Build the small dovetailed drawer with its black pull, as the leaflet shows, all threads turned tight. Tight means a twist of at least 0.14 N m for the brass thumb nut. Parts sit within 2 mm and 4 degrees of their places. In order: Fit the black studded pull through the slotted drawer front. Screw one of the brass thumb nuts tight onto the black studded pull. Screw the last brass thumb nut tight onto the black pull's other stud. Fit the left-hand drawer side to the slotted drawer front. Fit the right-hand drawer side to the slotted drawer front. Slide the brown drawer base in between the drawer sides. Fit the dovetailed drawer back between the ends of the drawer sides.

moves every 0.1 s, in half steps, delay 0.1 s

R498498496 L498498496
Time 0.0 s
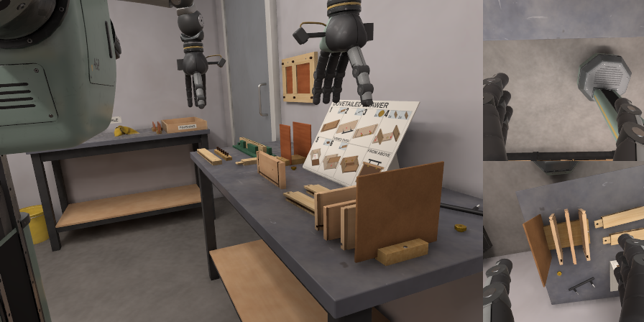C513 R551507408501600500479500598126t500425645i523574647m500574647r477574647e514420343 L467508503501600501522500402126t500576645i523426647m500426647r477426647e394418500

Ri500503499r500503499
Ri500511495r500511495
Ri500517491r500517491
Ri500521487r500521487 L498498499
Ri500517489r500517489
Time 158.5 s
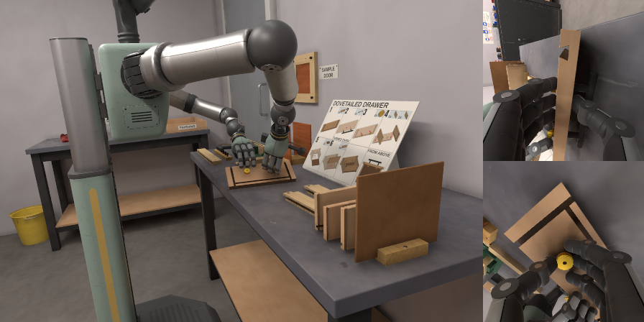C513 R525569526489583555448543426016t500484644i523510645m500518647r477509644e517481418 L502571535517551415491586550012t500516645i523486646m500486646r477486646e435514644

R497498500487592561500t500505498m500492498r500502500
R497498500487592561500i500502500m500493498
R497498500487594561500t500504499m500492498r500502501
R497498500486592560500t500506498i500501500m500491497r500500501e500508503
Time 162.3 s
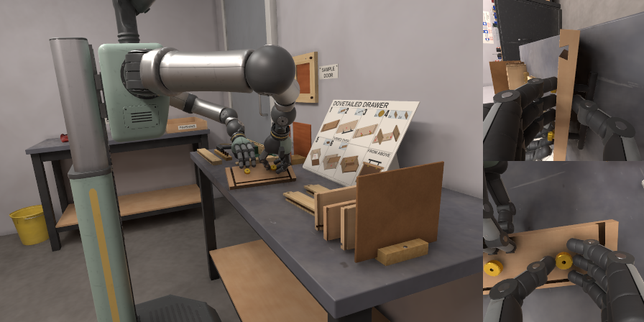C513 R525569526489583555599504514021t500481645i523514645m500519647r477512645e515493416 L502571535517551415491586550013t500516645i523486646m500486646r477487646e435514644

Rt500496500i500506501r500508501
Rt500499500i500504501
R497500500502480486500
R497500500508442461500
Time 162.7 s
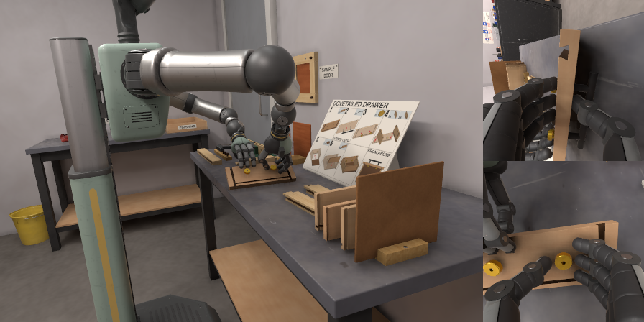C513 R525570526489583555599502516028t500476645i523520646m500522647r477520646e515493416 L502571535517551415491586550013t500516645i523486646m500486646r477486646e435514644

R497498500512416446500e505490507
R497498500513410441500i500501500m500499499
R499498501513408439500
R497500500513408439500e507488507
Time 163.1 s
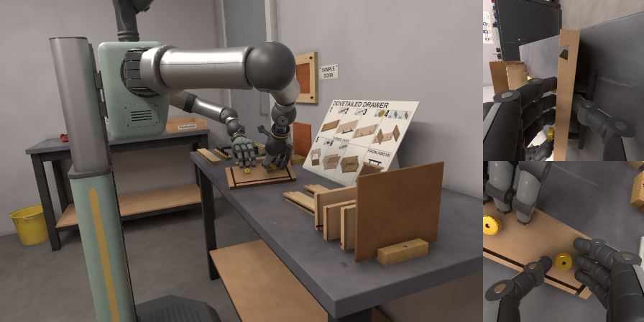C513 R525570526488583555565465567027t500477645i523521646m500521647r477521646e516491416 L502571535517551415491586550013t500516645i523486646m500486646r477486646e435513644

R497498500513408439500
R497496500513408439500
R499496499513408439500
R499500499513408439500e505486507 Le500500497
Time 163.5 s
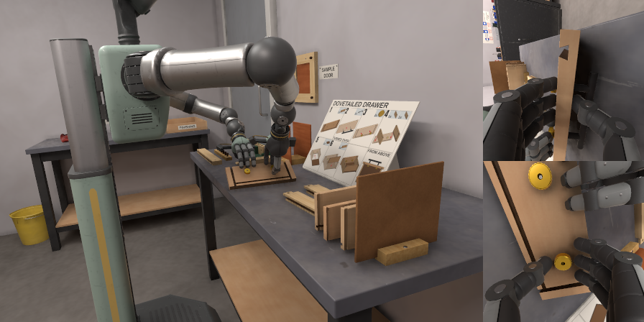C513 R525569526489583555489444582026t500477645i523521646m500521646r477521646e516489417 L502571535517551415491586550013t500516645i523486646m500486646r477486646e435514645

R497498500513408439500
R497498500511408440500
R497500500511408440500
R499498501513408439500e505484507
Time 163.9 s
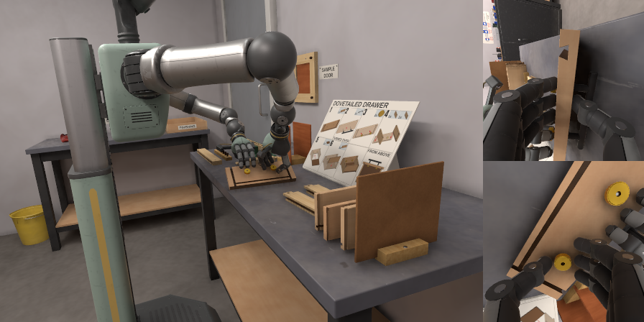C513 R525570526489583554419461544026t500477645i523521646m500521646r477521646e516486417 L502571535517551415491586550013t500516645i523486646m500486646r477486646e435514644

R497498500514408440500
R497498500514408440500
R499500499513408439500
R499498499513408439500
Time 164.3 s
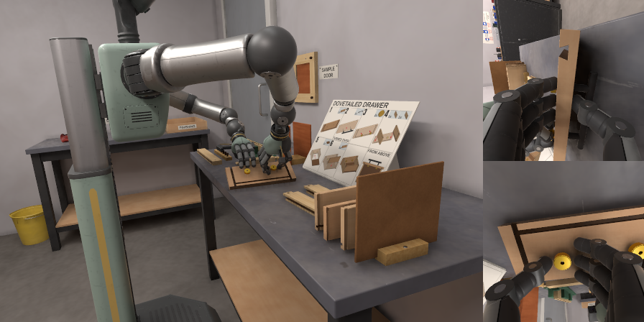C513 R525570526489583555403503476026t500477645i523521646m500521646r477521646e517484418 L502571535517551415491586550013t500516645i523486646m500486646r477486646e435514644

R497498500513408439500e503484511
R497498500513408439500
R497498500513408439500
R499498499513408439500
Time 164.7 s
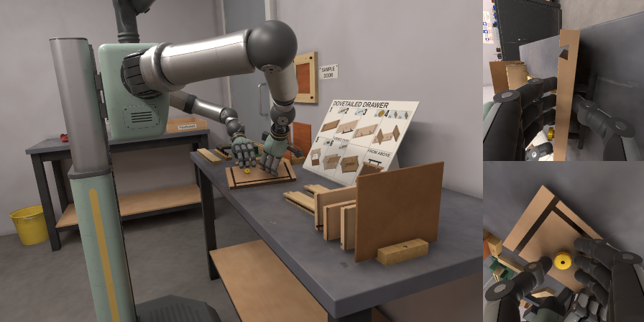C513 R525570526489583555451544424026t500477645i523521646m500521646r477521646e517481418 L502571535517551415491586550013t500516645i523486646m500486646r477486646e435514644

R499498499511410440500e503486508
R499498499513408439500
R497498500513406439500
R497500500513408439500e503486508
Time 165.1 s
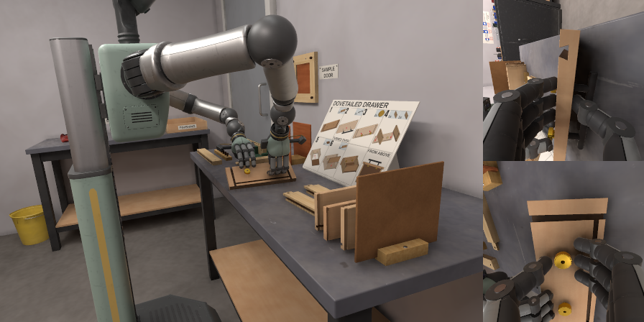C513 R525570526490583555531555423026t500477645i523521646m500521646r477521646e517478419 L502571535517551415491586550013t500516645i523486646m500486646r477486646e435514644

R499498501514408440500
R499498499511408440500
R499498499509430454500
R497498500505464477500
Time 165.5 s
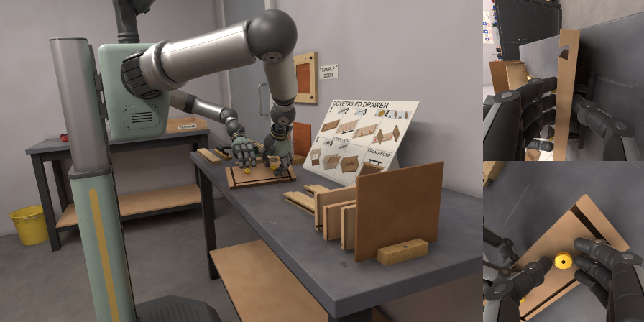C513 R525570526489583555590532469026t500477645i523521646m500521646r477521646e517476420 L502571535517551415491586550013t500516645i523486646m500486646r477486646e435514644

hold
hold
R500500500
R501500501t500502500i500499500m500499500r500499500
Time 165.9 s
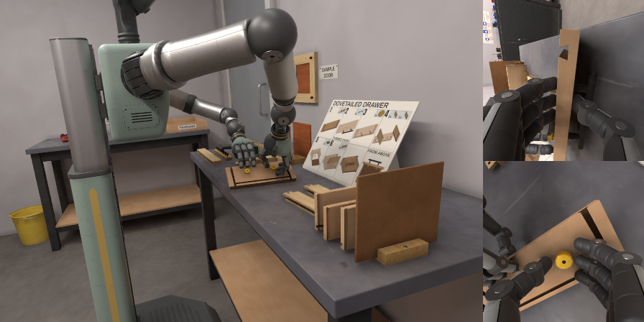C513 R525570526489583555594527478026t500477645i523521646m500521646r477521646e518475421 L502571535517551415491586550013t500516645i523486646m500486646r477486646e435514644

Rt500505500i500496500m500496500r500496500
Rt500505500
Rt500505500i500496500m500496500r500496500
Rt500501499i500501500m500501500r500501500
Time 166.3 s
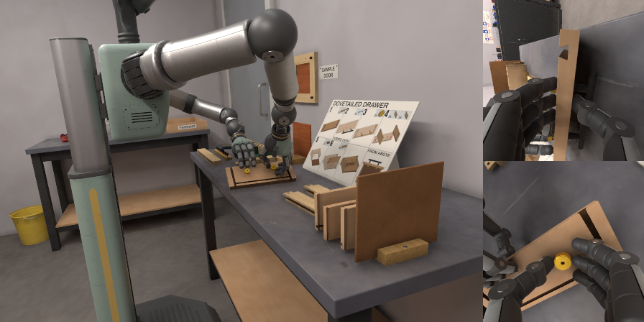C513 R525570526489583555594527478020t500480645i523518646m500518646r477518646e518475421 L502571535517551415491586550013t500516645i523486646m500486646r477486646e435514644

Rt500504499i500499500m500499500r500499500
Rt500509497i500497499m500497499r500498499
Rt500509497r500497499
R499498501499506501500t500507497i500498499r500498499
R500498500495538523500e502500504
R499498499489574547500t500508497i500499500m500496499r500499500
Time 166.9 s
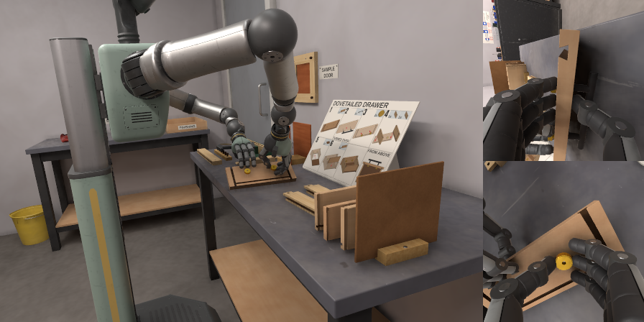C513 R525570526489583555593528476017t500483644i523515645m500518646r477515645e518475421 L502571535517551415491586550013t500516645i523486646m500486646r477486646e435514644

R499498499487592559500t500508497i500498500m500495499r500498500
R500498500487594561500t500510496i500498499m500494498
R500498500489592560500r500498499
R499500499489592560500t500510496i500497499m500492497r500497499e500508500
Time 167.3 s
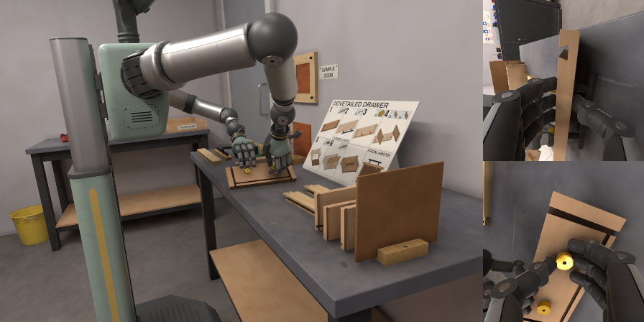C513 R525570526489583554546553428017t500484644i523514645m500518646r477514645e518478420 L502571535517551415491586550013t500516645i523486646m500486646r477486646e435514644

R499500499487594561500
R499498499486594560500
R499498499486592560500m500491498
R499500499489592560500
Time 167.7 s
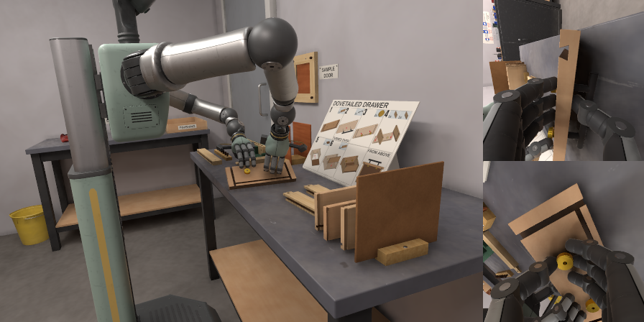C513 R525570526490583554465548420016t500484644i523511644m500518646r477511644e517480419 L502571535517551415491586550013t500516645i523486646m500486646r477486646e435514644

R499500499489592560500t500509497
R497498500489592560500m500490497e500508500
R497498500487592561500
R497498500487592561500t500509497
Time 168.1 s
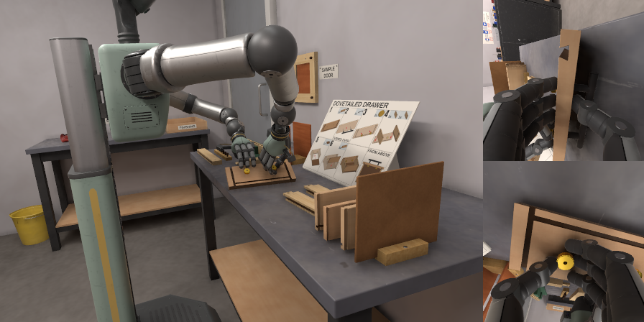C513 R525570526490583555408512464016t500485644i523511644m500518647r477511644e517483418 L502571535517551415491586550013t500516645i523486646m500486646r477486646e435514644

R497498500487592561500r500499500 Lt500480491i500510496r500511496
R496498502487594561500e501510501
R496498502487592559500i500499500
R496498502487592559500t500510496m500489496
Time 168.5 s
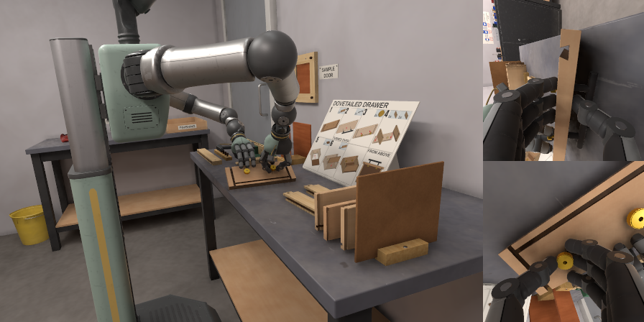C513 R525570526489583554411468531016t500484644i523511644m500518647r477510644e517486418 L502571535517551415491586550012t500516645i523486646m500486646r477486646e435514644

R497498500489592560500
R499498501487594561500m500490497e503510503
R499496501489592560500t500509497
R497496500489592560500
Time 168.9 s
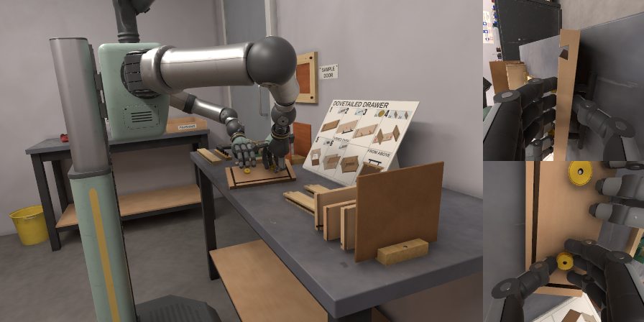C513 R525570526489583554473445579016t500484644i523510644m500518647r477510644e516488417 L502571535517551415491586550012t500516645i523486646m500486645r477487646e435514644

R497498500487594561500e501508501
R497498500489592560500 Le504494498
R499496501489592560500t500508498i500501501r500501501
R500498500487592561500t500507498m500490497
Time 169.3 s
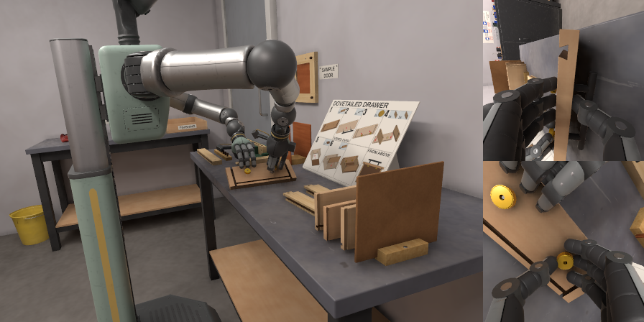C513 R525570526489583555552458574016t500484644i523510644m500518647r477510644e516490417 L502571535517551415491586550012t500516645i523486646m500486645r477487646e435514645

R499500499487594561500t500506498i500501501
R500496500487588556500t500506498i500501501m500493498r500501501
R499498501492554536500t500504498i500502500m500494498r500502500
R499498501t500503499i500502501r500502501
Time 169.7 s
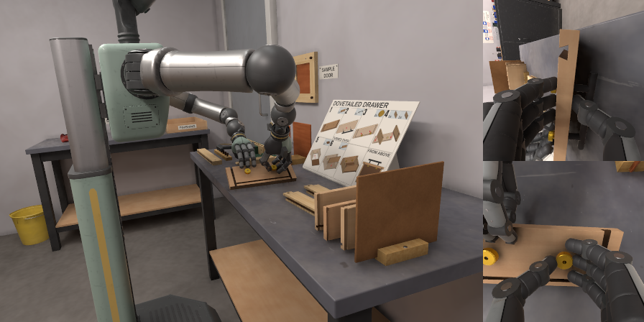C513 R525570526489583555597497523016t500483645i523512645m500518647r477511645e516493416 L502571535517551416491586550012t500516645i523486646m500486646r477487646e435514644

Rt500502499i500503501m500496499r500502501
Rt500504498i500501500m500495498r500501500
R499498499500502500500t500504499m500496499
Rt500502500m500499500
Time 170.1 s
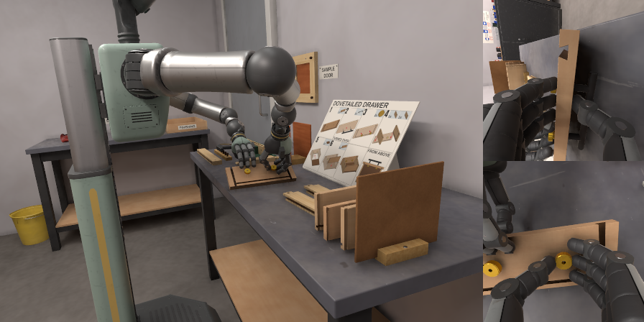C513 R525570526489583555599503515017t500482645i523514646m500517647r477513646e516493416 L502571535517551416491586550012t500516645i523486646m500486646r477487646e435514644

Rt500500501m500501500
Rt500499500
Ri500501500m500501499r500501500
Rt500499499i500502500m500502500r500502500
Rt500497499i500504500m500504500r500504500
Rt500495499i500506500m500504500r500506500
Ri500506501r500506501
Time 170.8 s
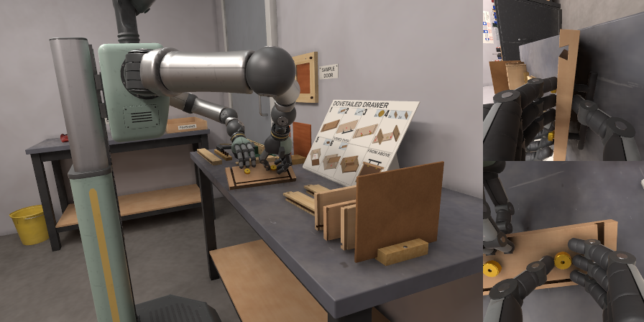C513 R525570526489583555599503514022t500479645i523515645m500519646r477515646e515493416 L502571535517551415491586550012t500516645i523486646m500486646r477487646e435514644

Rt500498500m500501500
R497498500500492494500
R497498500504460474500t500501500
R499498501511428453500r500501500e505490507
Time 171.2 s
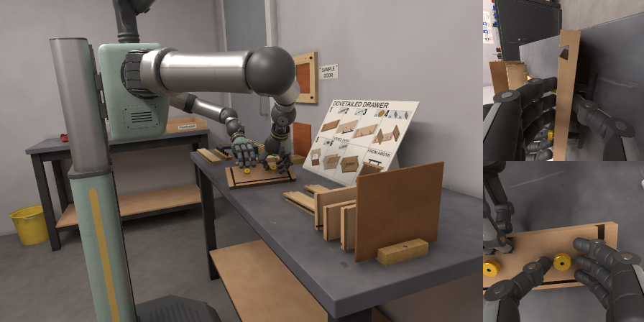C513 R525570526489583555599502517028t500476645i523521646m500522646r477520646e516493416 L502571535517551415491586550012t500516645i523486646m500486646r477486646e435514644

R499498501513410441500
R497498500513408439500
R497500500513408439500e506490505
R497498500513408439500
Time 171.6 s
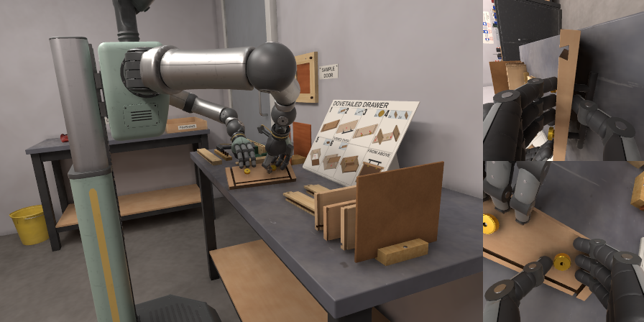C513 R525570526489583555565464567028t500477645i523521646m500522646r477521646e516491417 L502571535517551415491586550012t500516645i523486646m500486646r477486646e435513644

R497498500513406439500
R499498501511408440500e505486507 Le500500497
R500498500513406439500
R499498499513406439500
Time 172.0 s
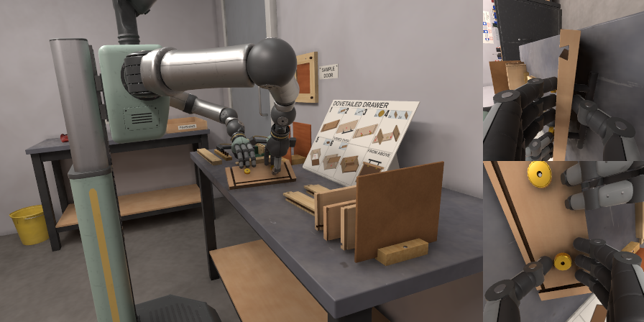C513 R525570526489583554488445582027t500477645i523521646m500522646r477521646e516488417 L502571535517551415491586550013t500516645i523486646m500486646r477486646e435514644

R497500500511408440500
R497498500511408440500e506484508
R497498500513406439500
R497498500514406440500
